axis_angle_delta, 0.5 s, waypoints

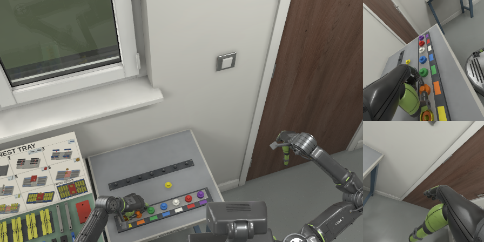R 451 -279 1039, 0 0 -100, 100 0 0, 96, tips 15 -12 123, 21 106 124, 4 106 125, -13 107 122, -28 104 102. L 325 323 819, 2 -5 -100, -50 86 -5, 8, tips 17 -30 106, 18 -61 108, 6 -45 63, -10 -43 56, -22 -42 51. Base. Camera -444 207 2406, 62 -5 -78, -8 -100 0

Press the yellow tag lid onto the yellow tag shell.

right position: -0.1 0.0 0.0
left position: 1.8 -2.2 2.5; gripper: 1.4; thumb: 0.0 0.3 0.1; index: -0.1 -0.6 0.0; middle: 0.0 0.1 1.0; ring: 0.0 0.2 0.8; little: 0.0 0.2 0.6
base: 0.0 0.0 0.0
